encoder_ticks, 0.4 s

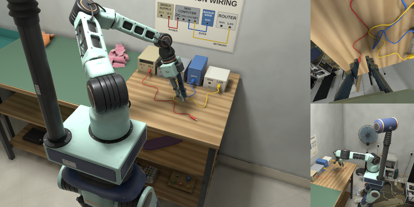R joints -47 68 -67 109 52 46 56, 483 -127 96, -4 -41 -91, 99 -12 1, 28. Torso joints 406. Base. Camera -594 -387 917, 74 27 -62, 36 -93 2
1518,2820,1282,3292,2643,2574,2682,28,406,0,0,2048

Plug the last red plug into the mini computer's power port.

1593,2864,1285,3272,2658,2615,2777,28,406,0,0,2048
